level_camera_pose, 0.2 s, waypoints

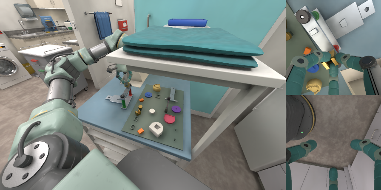R 482 423 -160, 0 100 0, 81 0 -59, 70, tips 0 -43 147, 38 22 147, -37 21 147. L -109 338 523, 0 100 0, -97 0 23, 12, tips 0 13 145, 13 -6 145, -13 -6 145. Base. Head 34 40. Camera 479, 0 65 76, 100 0 0
R620606210500600500581500441070t500500500i500500500m500500500 L473585381500600500403500523012t500500500i500500500m500500500 B500500500 E500500

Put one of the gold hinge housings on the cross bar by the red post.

Ri499500499 L473585381501600499403501522000t500494497i488504494m512504494
